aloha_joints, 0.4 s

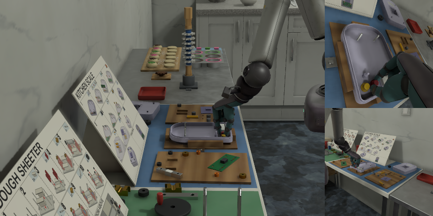R joints -15 31 29 129 -85 48 142, 398 157 37, 0 -1 -100, 88 -48 0, 2, tips 16 34 124, 16 59 126, 6 44 64, -10 42 57, -22 41 52. Torso joints 638. Base. Camera 60 1636 641, 33 -89 -33, -94 -34 -2
[-0.265, 0.535, 0.502, 2.245, -1.490, 0.843, 2.476, 0.03, 0.016, 0.034, 0.124, 0.016, 0.059, 0.126, 0.006, 0.044, 0.064, -0.010, 0.042, 0.057, -0.022, 0.041, 0.052, 0.638, 0.000, 0.000, 0.000]

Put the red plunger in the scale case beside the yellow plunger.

[-0.265, 0.535, 0.502, 2.245, -1.490, 0.843, 2.476, 0.11, 0.016, 0.028, 0.125, 0.015, 0.065, 0.126, 0.006, 0.044, 0.068, -0.010, 0.041, 0.061, -0.022, 0.040, 0.055, 0.638, 0.000, 0.000, 0.000]
